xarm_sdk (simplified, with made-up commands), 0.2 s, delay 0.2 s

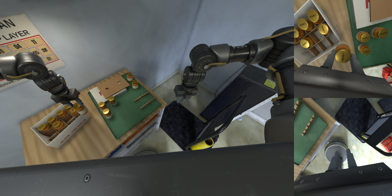R 441 -240 222, 0 0 -100, 0 -100 0, 22. L 468 399 208, 0 -1 -100, 13 -99 1, 45. Base. Head -5 55. Camera 122 -5 726, 57 -5 -82, -8 -100 0
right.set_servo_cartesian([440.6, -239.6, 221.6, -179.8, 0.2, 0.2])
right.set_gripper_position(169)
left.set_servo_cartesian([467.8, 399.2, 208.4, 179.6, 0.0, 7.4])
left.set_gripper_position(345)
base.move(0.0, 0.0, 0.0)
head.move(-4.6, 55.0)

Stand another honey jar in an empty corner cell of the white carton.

right.set_servo_cartesian([440.4, -239.7, 221.6, -179.8, 0.2, 0.2])
left.set_servo_cartesian([467.2, 453.6, 209.5, 180.0, -0.1, 8.3])
left.set_gripper_position(260)
base.move(0.1, 0.0, 0.0)
